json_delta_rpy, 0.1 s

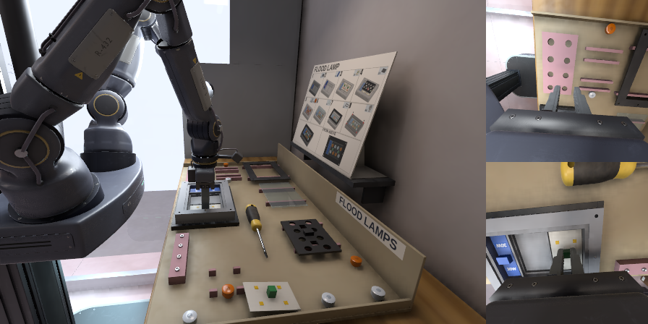R 367 -41 39, -2 2 -100, 0 -100 -2, 12. L 367 253 120, 0 0 -100, 100 0 0, 26. Base. Camera 369 -672 365, 15 94 -30, 99 -15 2

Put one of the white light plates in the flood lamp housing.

{"right": {"position": {"x": 0.1, "y": 0.4, "z": -0.6}, "rotation": {"roll": -0.2, "pitch": -0.2, "yaw": 0.0}, "grip": 0.21}}
